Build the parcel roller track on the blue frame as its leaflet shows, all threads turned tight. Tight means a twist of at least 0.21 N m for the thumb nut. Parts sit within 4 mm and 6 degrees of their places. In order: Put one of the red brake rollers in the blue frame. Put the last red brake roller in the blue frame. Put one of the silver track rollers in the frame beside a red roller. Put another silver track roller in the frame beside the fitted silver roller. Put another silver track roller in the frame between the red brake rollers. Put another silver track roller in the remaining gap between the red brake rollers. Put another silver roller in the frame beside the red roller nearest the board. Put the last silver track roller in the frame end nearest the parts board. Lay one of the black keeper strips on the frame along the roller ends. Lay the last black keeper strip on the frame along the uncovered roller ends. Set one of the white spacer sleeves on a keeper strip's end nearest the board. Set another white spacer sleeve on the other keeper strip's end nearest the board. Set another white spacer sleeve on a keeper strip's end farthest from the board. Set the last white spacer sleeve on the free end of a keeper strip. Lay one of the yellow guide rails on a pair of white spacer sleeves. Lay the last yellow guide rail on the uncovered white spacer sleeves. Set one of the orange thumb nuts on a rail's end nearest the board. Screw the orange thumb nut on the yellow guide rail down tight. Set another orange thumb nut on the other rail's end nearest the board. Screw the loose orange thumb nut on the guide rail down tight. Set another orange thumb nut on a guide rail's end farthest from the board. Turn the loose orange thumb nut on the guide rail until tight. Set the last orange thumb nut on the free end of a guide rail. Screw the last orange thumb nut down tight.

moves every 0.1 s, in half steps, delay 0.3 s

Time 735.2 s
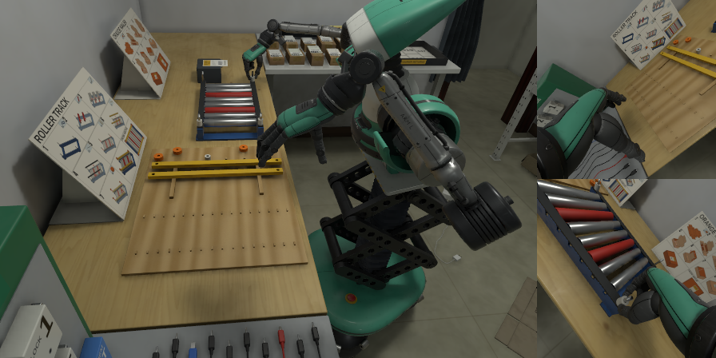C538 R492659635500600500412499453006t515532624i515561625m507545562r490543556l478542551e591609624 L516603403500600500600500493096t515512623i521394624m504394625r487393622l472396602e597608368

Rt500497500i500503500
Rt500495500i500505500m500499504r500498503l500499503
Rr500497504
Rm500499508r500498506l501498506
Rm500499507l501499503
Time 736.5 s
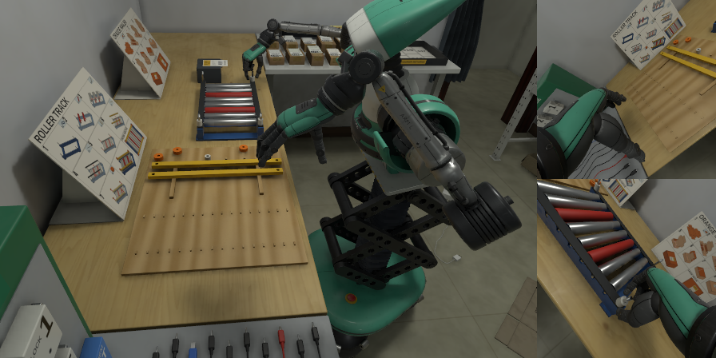C538 R491659635500600500412500453016t515525624i515568626m507543573r490541564l478539558e591609624 L516603403500600500600500493096t515512623i521394624m504394625r487393622l472396602e597608368

R495440476500502500500
R486460440500506500500e503504500
R478480410500510500500
R474494396500512500500
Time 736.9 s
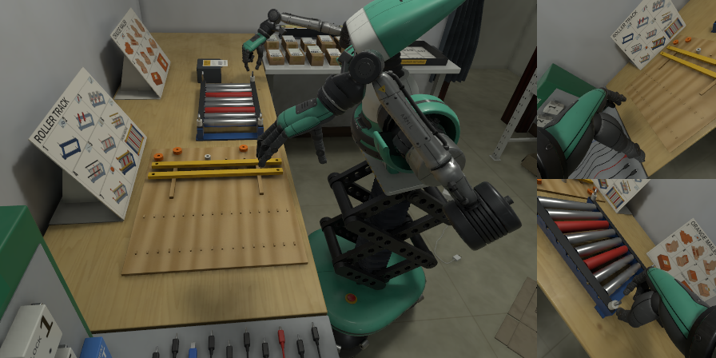C538 R491647635499600500412499453016t515525624i515568626m507543574r490541566l478539559e590608624 L516603403500600500600500493096t515512623i521394624m504394625r487393622l472396602e597608368

R476500392500512500500
R474500390499510501500
R474500393497510500500
R474500393497512500500
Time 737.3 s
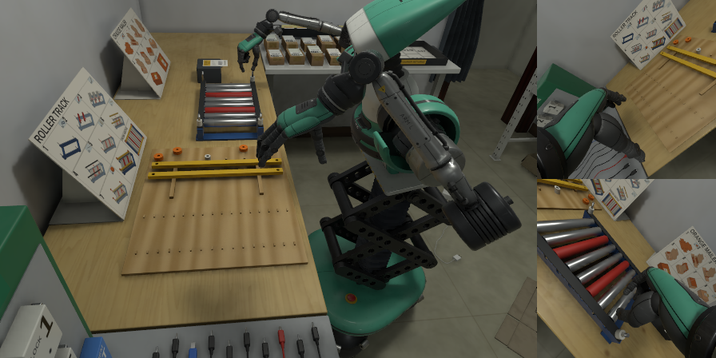C538 R487644615500600501408500460016t515525624i515568626m507543574r490541566l478539559e591608624 L516603403500600500600500493096t515512623i521394624m504394625r487393622l472396602e597608368

R474500390499512501500
R474500390499512501500
R474500393499512499500
R474500393499512499500
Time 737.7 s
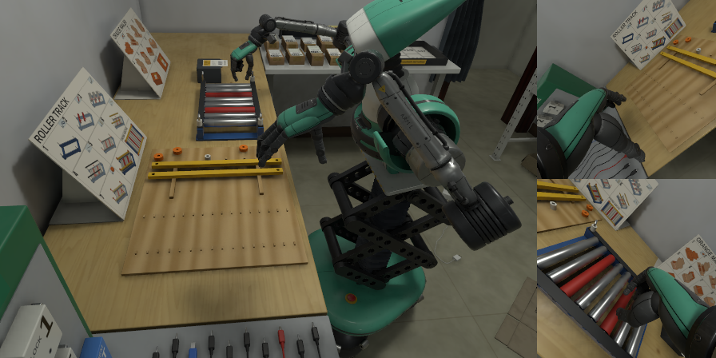C538 R481644592500600500405500468016t515525624i515568626m507543574r490541566l478539559e585609624 L516603403500600500600500493096t515512623i521394624m504394625r487393622l472396602e597608368

R474500393499512501500
R476500392499512501500e413524473
R476500392499512499500e406522463
R476500392499510499500e402520452
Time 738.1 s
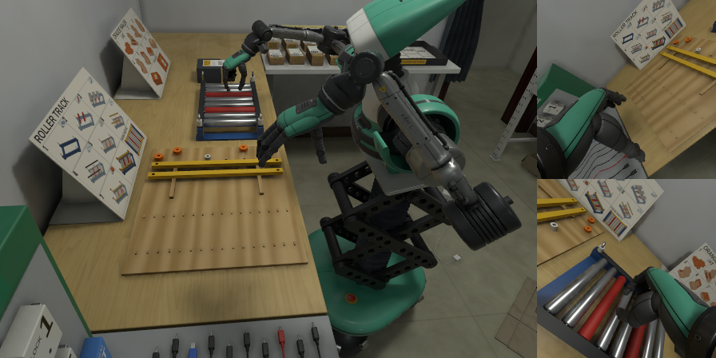C538 R476644569500600500403500476016t515525624i515568626m507543574r490541566l478539559e570614623 L516603403500600500600500493096t515512623i521394624m504394625r487393622l472396602e597608368

R476502392500510500500e405520443
R474498393500512500500e409514433
R476500392500512500500e413510426
R476500392500512500500
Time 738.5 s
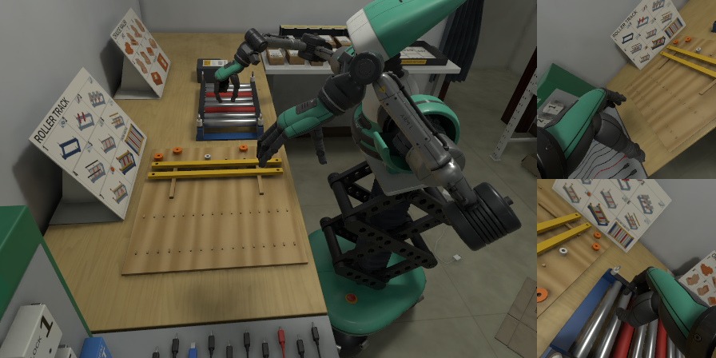C538 R470644546500600500401500484016t515525624i515568626m507543574r490541566l478539559e550619615 L516603403500600500600500493096t515512623i521394624m504394625r487393622l472396602e597608368

R474506393500512500500
R476512395500512500500
R479524403500510500500
R482536414499508501500
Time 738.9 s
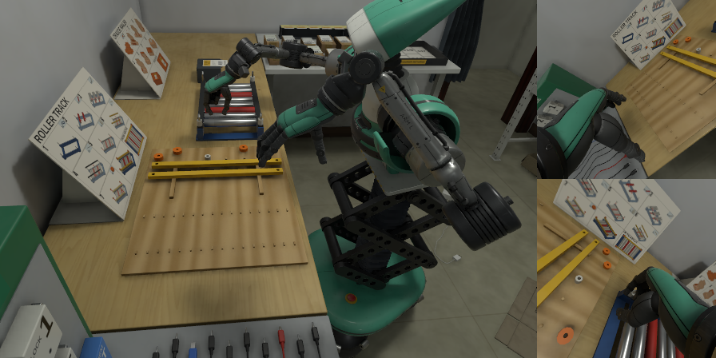C538 R465644522500600500400500494016t515525624i515568626m507543574r490541566l478539559e530621599 L516603403500600500600500493096t515512623i521394624m504394625r487393622l472396602e597608368

R487548435499506501500e479512447
R490554461499504501500
R495548482
R500538494
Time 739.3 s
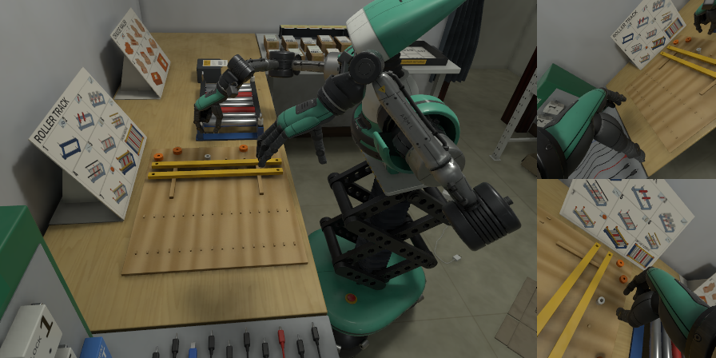C538 R460650502500600500400500501016t515525624i515568626m507543574r490541566l478539559e519623580 L516603403500600500600500493096t515512623i521394624m504394625r487393622l472396602e597608368

R501522499
R500508500
hold
hold
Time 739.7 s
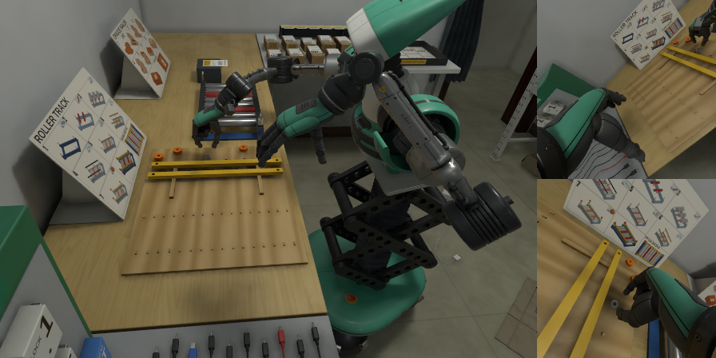C538 R459660498500600500400500502016t515525624i515568626m507543574r490541566l478539559e518627576 L516603403500600500600500493096t515512623i521394624m504394625r487393622l472396602e597608368

hold
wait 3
R500514500
R500528500
R500536500
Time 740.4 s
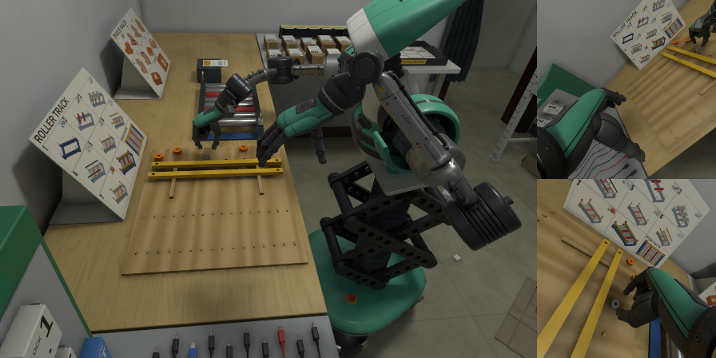C538 R459660498500600500400500502016t515525624i515568626m507543574r490541566l478539559e518627576 L516603403500600500600500493096t515512623i521394624m504394625r487393622l472396602e597608368

R500536500500502500500
R501532499
R501522499
R501510501
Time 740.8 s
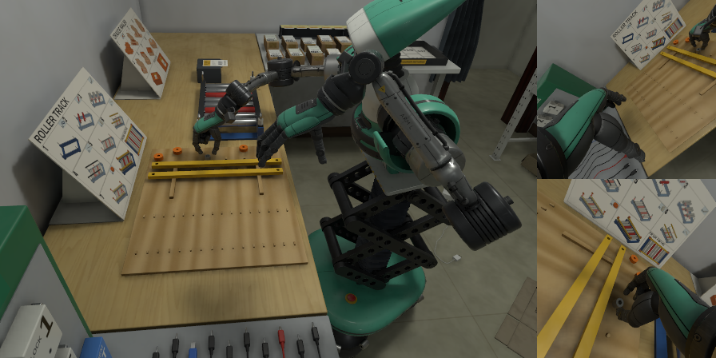C538 R459666498500600500400500502016t515525624i515568626m507543574r490541566l478539559e519630576 L516603403500600500600500493096t515512623i521394624m504394625r487393622l472396602e597608368

R501502501
hold
hold
Rt501505500i500494500
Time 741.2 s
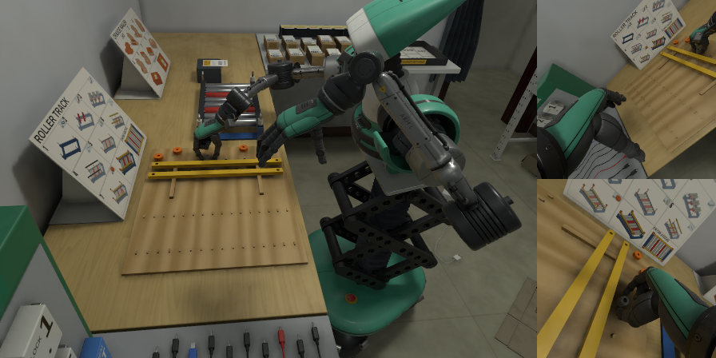C538 R459670498500600500400500503016t515525624i515568626m507543574r490541566l478539559e519632576 L516603403500600500600500493096t515512623i521394624m504394625r487393622l472396602e597608368

hold
Rt500505500i500494500
Rt500505500i500494500
Ri500494500
Rt500501499i500498499
R500500500t500505499i501494498
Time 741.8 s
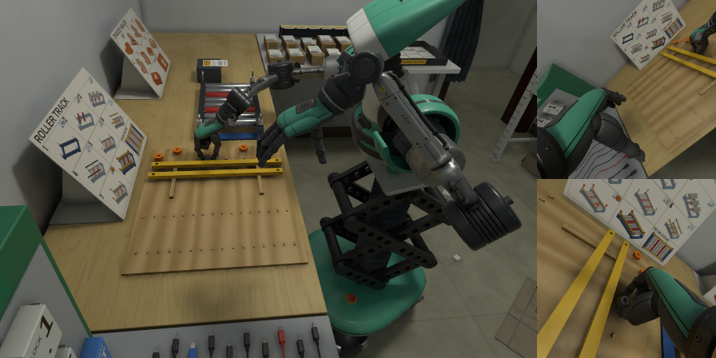C538 R459670498500600500400500503009t515530624i516563626m507543574r490541566l478539559e519632576 L516603403500600500600500493096t515512623i521394624m504394625r487393622l472396602e597608368

Rt501509497i502490496m500500497r500500497l501500498
Rt501512496i502488496
Rm500500497r500500497l501501497
R500490500t501512497m500500497r500500497
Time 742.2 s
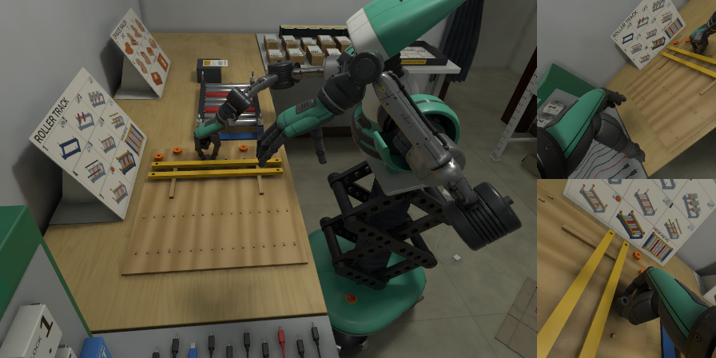C538 R459670498500600500400500503007t515531624i515561626m507544574r490541566l478539559e519632576 L516603403500600500600500493096t515512623i521394624m504394625r487393622l472396602e597608368

R500472500m500500497r500500497l500500498e494482500
R500452500m500500497r500500497l500500498
R501438501
R499424507m500500497r500501497l500501498
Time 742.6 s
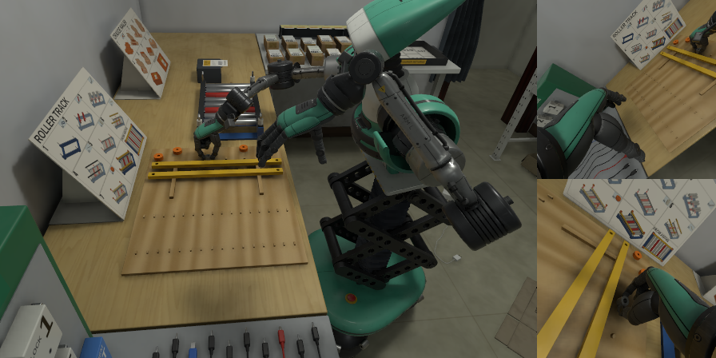C538 R459670498500600500400500503005t515532624i516560625m507544570r490541562l479540556e519632576 L516603403500600500600500493096t515512623i521394624m504394625r487393622l472396602e597608368

R498414517
R494416538
R489428564m500500497r499501498l500501498e512466539
R485450585e524476556
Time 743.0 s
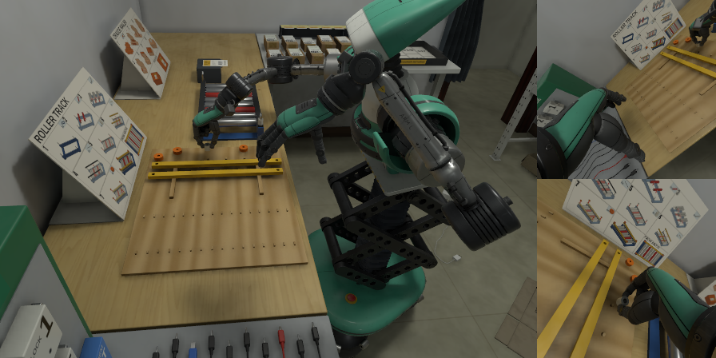C538 R459657499500600500400500503005t515532624i516560625m507544567r490541559l479540554e518626576 L516603403500600500600500493096t515512623i521394624m504394625r487393622l472396602e597608368

R486472599e533490564
R485490604m500501499r500501499l500500499e537498565
R483498605
R483498605
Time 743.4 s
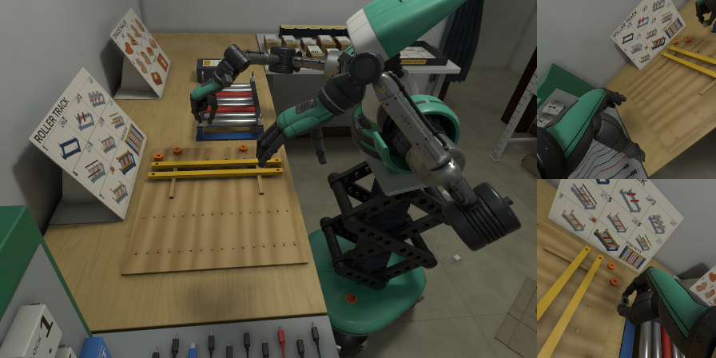C538 R457642511500600500400500503005t515532624i516560625m507544564r490542557l478542552e520620583 L516603403500600500600500493096t515512623i521394624m504394625r487393622l472396602e597608368

R485498607501500501500
R486500605
R485500604
R483498605e541492538
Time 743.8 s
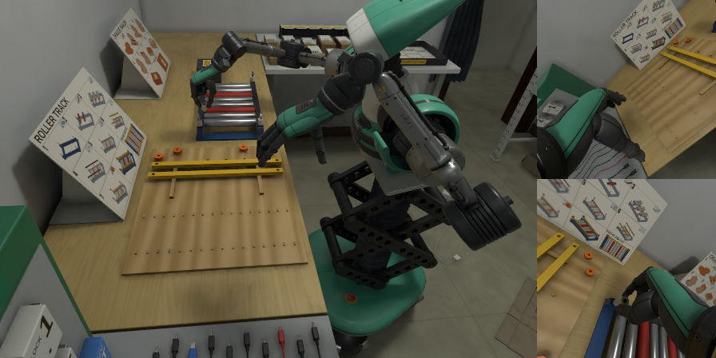C538 R453641534500600500400500503006t515532624i516560625m507545563r490543556l478542551e529620597 L516603403500600500600500493096t515512623i521394624m504394625r487393622l472396602e597608368

R483498605e539490534
R485498607
R486500605
R485498604501500501500
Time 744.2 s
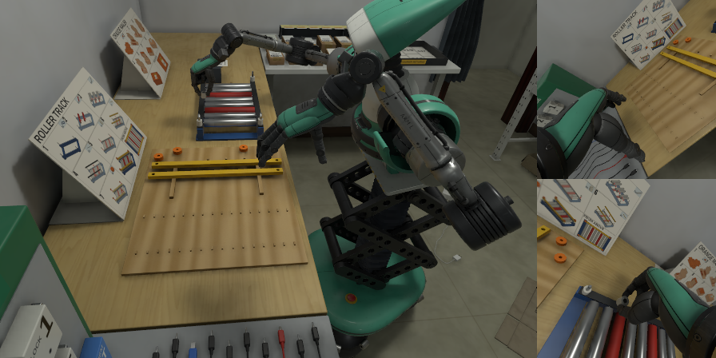C538 R450641556500600500400500502006t515532624i516560625m507545563r490543556l478542551e538619607 L516603403500600500600500493096t515512623i521394624m504394625r487393622l472396602e597608368

R483500605
R485500607
R486500605
R485500604
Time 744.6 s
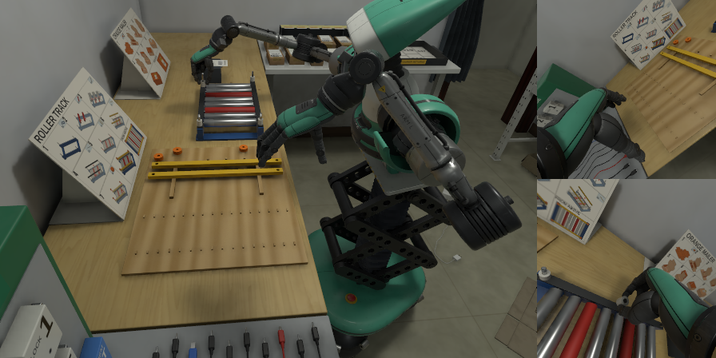C538 R446640579500600500400500502006t515532624i516560625m507545563r490543556l478542551e545619612 L516603403500600500600500493096t515512623i521394624m504394625r487393622l472396602e597608368

R485500604
R484500598e491488495
R486502591503502500500
R491502579
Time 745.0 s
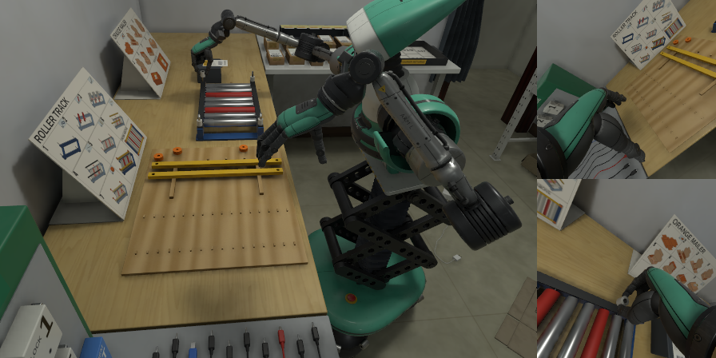C538 R443641602500600500400500502006t515532624i516560625m507545563r490543556l478542551e547618613 L516603403500600500600500493096t515512623i521394624m504394625r487393622l472396602e597608368

R492504564
R493508548
R495510531
R499508518
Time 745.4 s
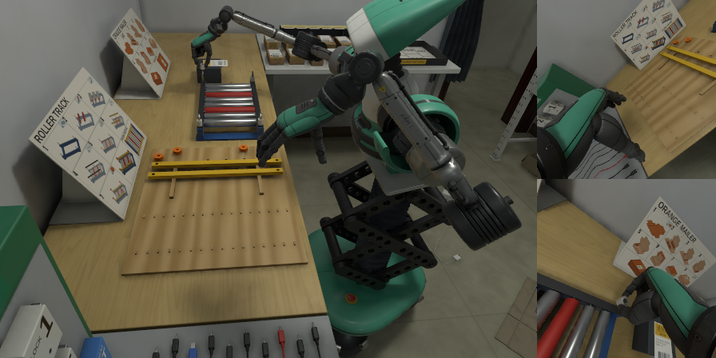C538 R439641622500600500400500503006t515532624i516560625m507545563r490543556l478542551e543616611 L516603403500600500600500493096t515512623i521394624m504394625r487393622l472396602e597608368

R499504507
hold
hold
hold
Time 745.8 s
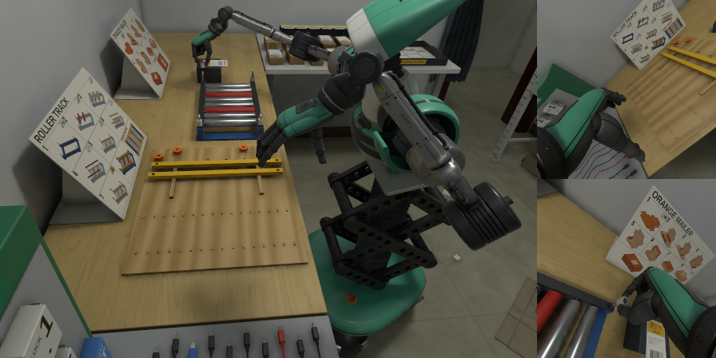C538 R438643630500600500400500503006t515532624i516560625m507545563r490543556l478542551e541616609 L516603403500600500600500493096t515512623i521394624m504394625r487393622l472396602e597608368

hold
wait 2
R499508501
R496518502
R497518500
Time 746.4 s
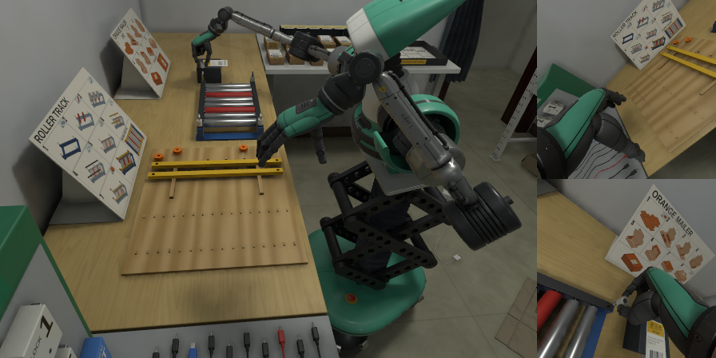C538 R438643630500600501400500503006t515532624i516560625m507545563r490543556l478542551e541616609 L516603403500600500600500493096t515512623i521394624m504394625r487393622l472396602e597608368

R500514500
R500510500
R500508500
R500508500
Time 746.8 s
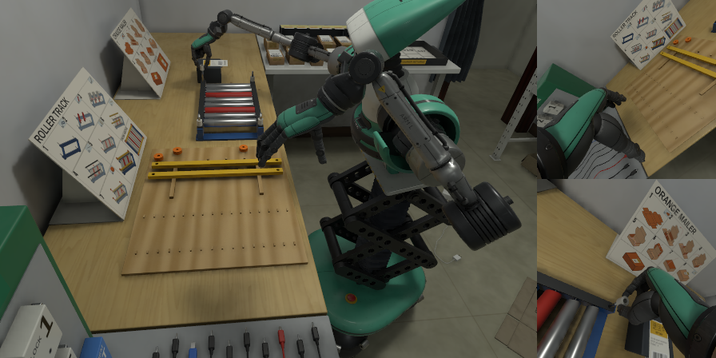C538 R438646630500600501400500503006t515532624i516560625m507545563r490543556l478542551e540617609 L516603403500600500600500493096t515512623i521394624m504394625r487393622l472396602e597608368

R501508501
hold
hold
hold
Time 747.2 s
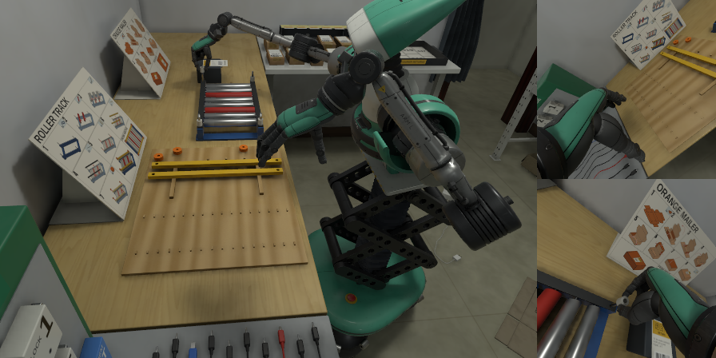C538 R437648630500600501400500503006t515532624i516560625m507545563r490543556l478542551e541618609 L516603403500600500600500493096t515512623i521394624m504394625r487393622l472396602e597608368

R500514500
R500528500
R500534500
R500532500
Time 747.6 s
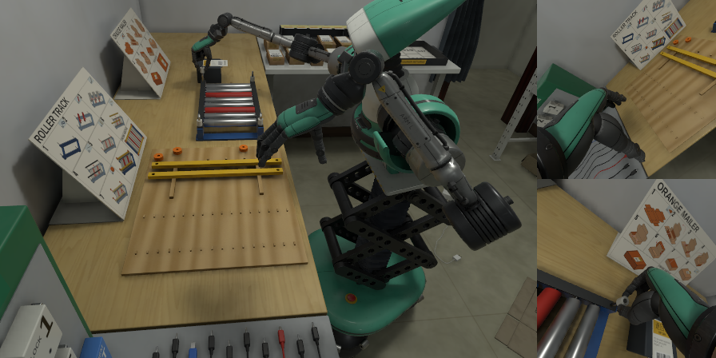C538 R438649630500600501400500503006t515532624i516560625m507545563r490543556l478542551e541618609 L516603403500600500600500493096t515512623i521394624m504394625r487393622l472396602e597608368

R500528500
R501522499
R500512500
hold
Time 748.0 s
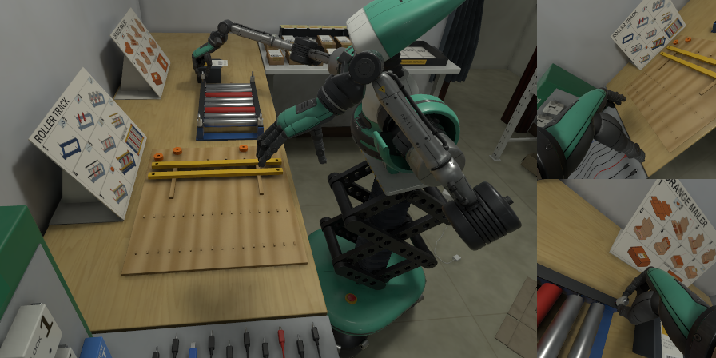C538 R437656630500600500400500503006t515532624i516560625m507545563r490543556l478542551e542621609 L516603403500600500600500493096t515512623i521394624m504394625r487393622l472396602e597608368

hold
R501498499
hold
hold
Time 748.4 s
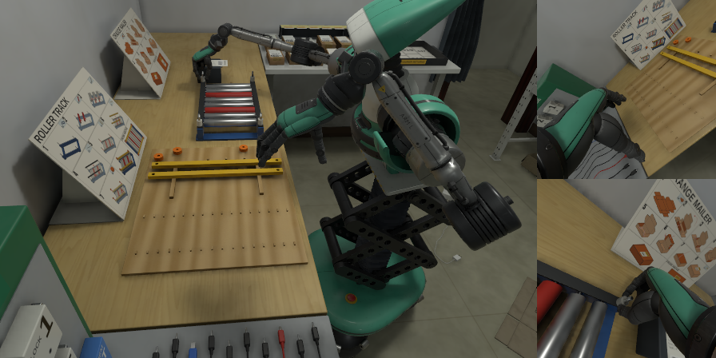C538 R437659630500600500400500503006t515532624i516560625m507545563r490543556l478542551e542622610 L516603403500600500600500493096t515512623i521394624m504394625r487393622l472396602e597608368

Rt500509498i501492498
Rt500503499i500497499
Rt500499500i500501500
Rt500498500i500501500
Rt500498500i500502500
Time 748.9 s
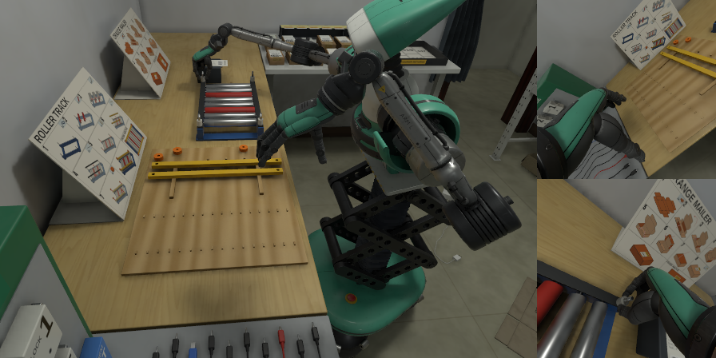C538 R437659630500600500400500503006t515532624i516560625m507545563r490543556l478542551e542622610 L516603403500600500600500493096t515512623i521394624m504394625r487393622l472396602e597608368

Rt500498500i500502500
Rt500495500i499506500m500500502r500499501l500499501
Rt500496500m500500504r500497503
Ri500504500m499500505r500498506l501498505
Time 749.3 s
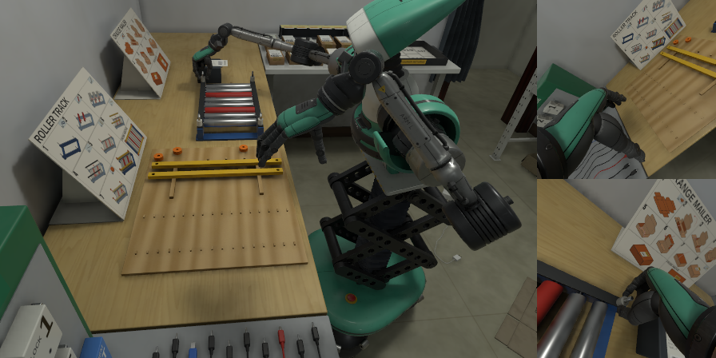C538 R437659630500600500400500503009t515530624i515562626m507545563r490543556l478542551e542622610 L516603403500600500600500493096t515512623i521394624m504394625r487393622l472396602e597608368

Rm499499507r500499504l501499503
Rr500500503l500500504
Rm500501503r500500502l500499504
Rm500500502l501499504
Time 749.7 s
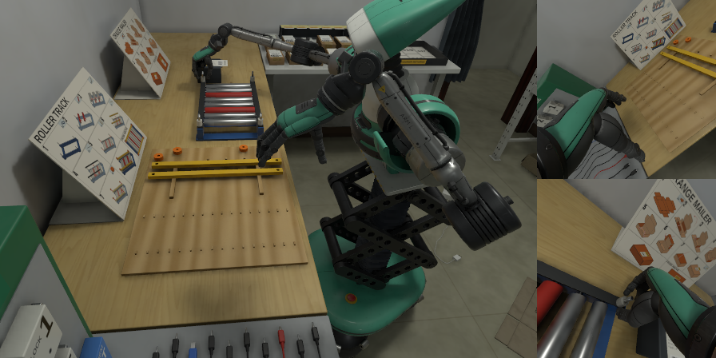C538 R437659630500600500400500503016t515525624i515568626m507545566r490540559l478540553e542622610 L516603403500600500600500493096t515512623i521394624m504394625r487393622l472396602e597608368

R500498500m500500502r500500502
Rm500500502r500500502l501500502
R500496500m500500502r500500502
R500492500r500500502
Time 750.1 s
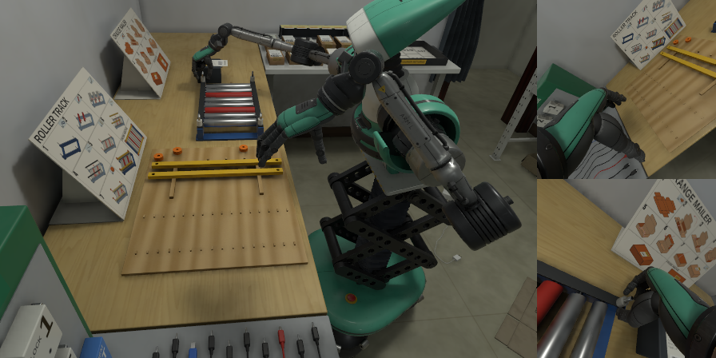C538 R437658630500600500400500503016t515525624i515568626m506544572r490540563l478539558e542622610 L516603403500600500600500493096t515512623i521394624m504394625r487393622l472396602e597608368

R500476500
R500460500r500500501
R500442497
R503432489500496500500
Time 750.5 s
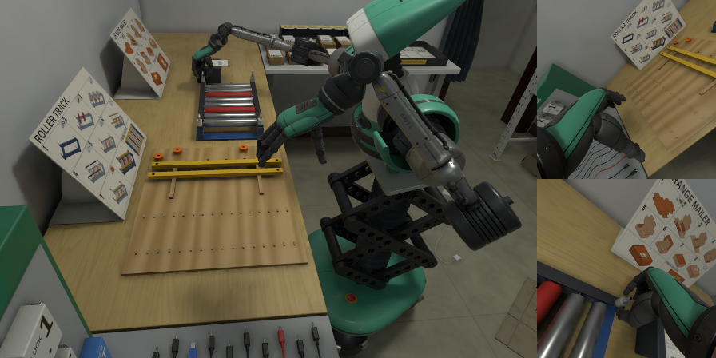C538 R437657630500600501400500503016t515525624i515568626m506544574r490540565l479539560e542621610 L516603403500600500600500493096t515512623i521394624m504394625r487393622l472396602e597608368

R509446456500484500500
R516470419500472500500e525496518
R521490399500466500500
R524498393500462500500
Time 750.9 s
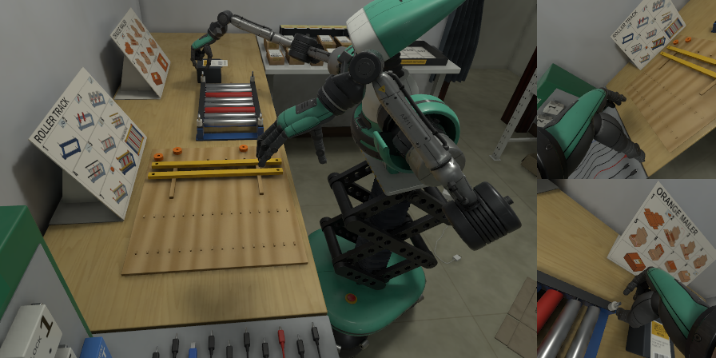C538 R438645628499600500400499500016t515525624i515568626m506544574r490540566l479539560e541618609 L516603403500600500600500493096t515512623i521394624m504394625r487393622l472396602e597608368

R525500389499462499500
R525500389499462499500
R524500390499460499500
R524500388499460499500
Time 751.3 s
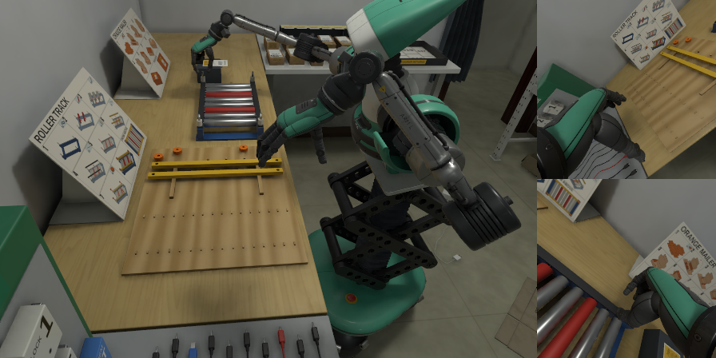C538 R442643606499600501403500475016t515525624i515568626m506544574r490540566l479539560e546618612 L516603403500600500600500493096t515512623i521394624m504394625r487393622l472396602e597608368

R524500388499462499500e490502493
R522500389499462499500
R522500389497462500500
R525500389497462500500
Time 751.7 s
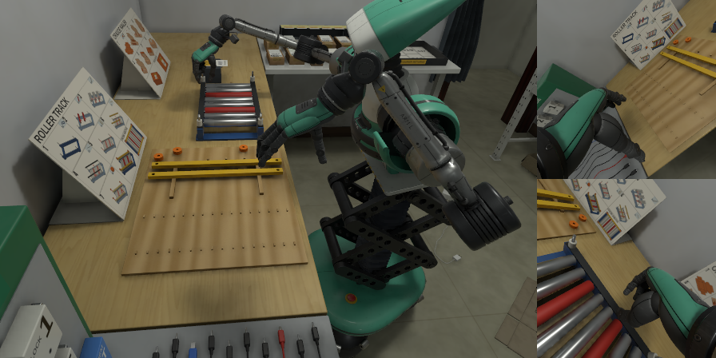C538 R448643582500600501415500448016t515525624i515568626m506544574r490540566l479539560e546620612 L516603403500600500600500493096t515512623i521394624m504394625r487393622l472396602e597608368

R524500390499462499500
R524500390499462499500
R524500390499462499500e464504466
R524500390500462500500
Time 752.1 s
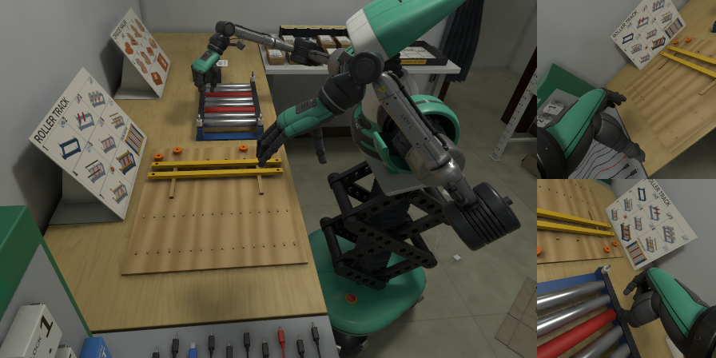C538 R453643559499600501433500426016t515525624i515568626m506544574r490540566l479539560e542621609 L516603403500600500600500493096t515512623i521394624m504394625r487393622l472396602e597608368

R524498390500462500500
R524500390499462499500
R522500389497462500500
R524502390497464500500e457498440
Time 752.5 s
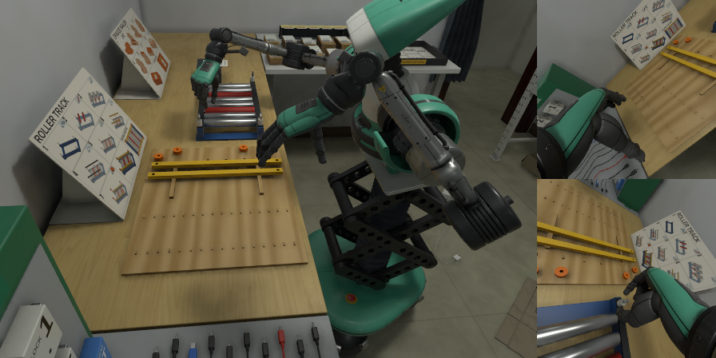C538 R458643535500600501457501410016t515525624i515568626m506544574r490540566l479539560e533623602 L516603403500600500600500493096t515512623i521394624m504394625r487393622l472396602e597608368

R524508390500464500500
R522516395500464500500
R521532407500468500500
R518546423499474501500
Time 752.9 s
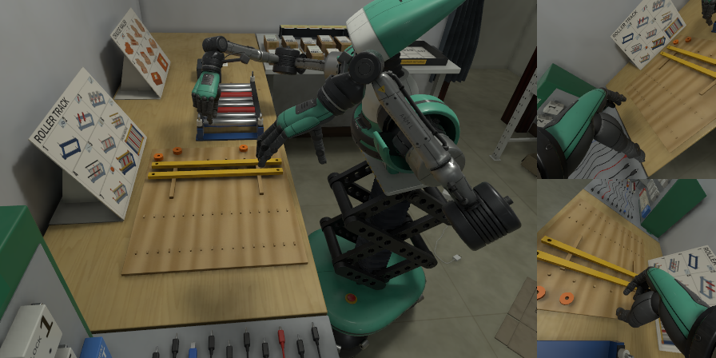C538 R463643511500600500483500401016t515525624i515568626m506544574r490540566l479539560e524624589 L516603403500600500600500493096t515512623i521394624m504394625r487393622l472396602e597608368

R513554449497482500500
R506554473499490499500
R503544489500496500500
R501530496
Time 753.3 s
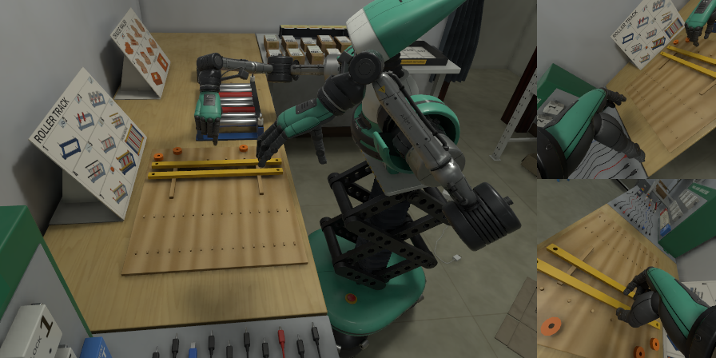C538 R467651492500600500506500400016t515525624i515568626m506544574r490540566l479539560e518627575 L516603403500600500600500493096t515512623i521394624m504394625r487393622l472396602e597608368

R501516499
hold
hold
hold
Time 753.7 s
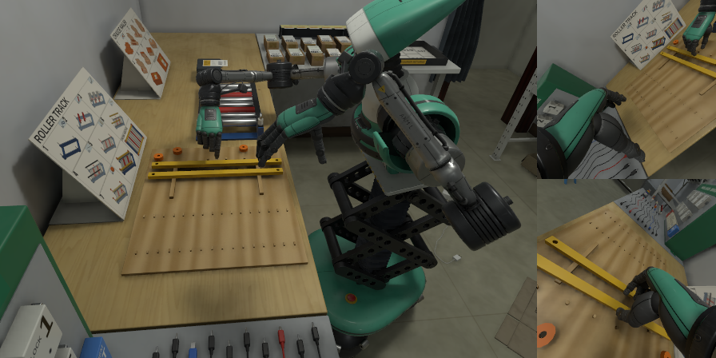C538 R468660490500600500509500400016t515525624i515568626m506544574r490540566l479539560e518631573 L516603403500600500600500493096t515512623i521394624m504394625r487393622l472396602e597608368

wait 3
R501512501500498500500t500502500i499498500
R503526500
R503534500i500499500
R501536501e506510505
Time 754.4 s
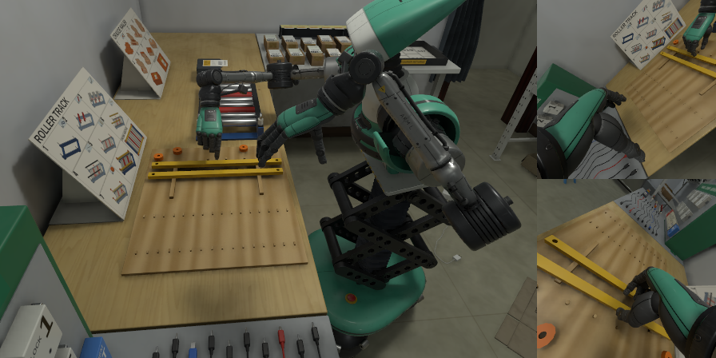C538 R468660490500600500509500400016t515525624i515568626m506544574r490540566l479539560e518631573 L516603403500600500600500493096t515512623i521394624m504394625r487393622l472396602e597608368

R501530501
R501522501
R503512500
hold
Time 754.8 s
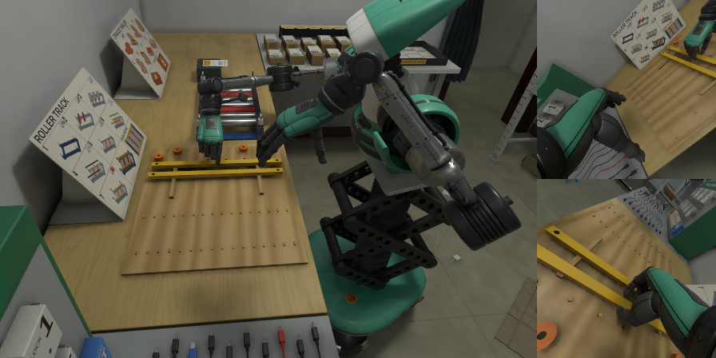C538 R468667490500600500510500400014t515527624i515567626m506544574r490540566l479539560e519634573 L516603403500600500600500493096t515512623i521394624m504394625r487393622l472396602e597608368

R500498500499498501500
hold
R500500500500500500500
Rt500503500i500496500
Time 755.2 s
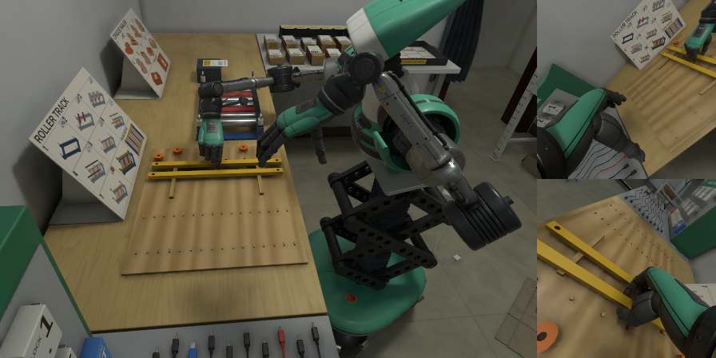C538 R469670490500600500510500401014t515527624i515567626m506544574r490540566l479539560e519635574 L516603403500600500600500493096t515512623i521394624m504394625r487393622l472396602e597608368

Rt500505500i500494500
Ri500494500
Rt500505500i500493500
Rt500504499i500494498
Rt501511497i502488496m500500498r500500498l500500498
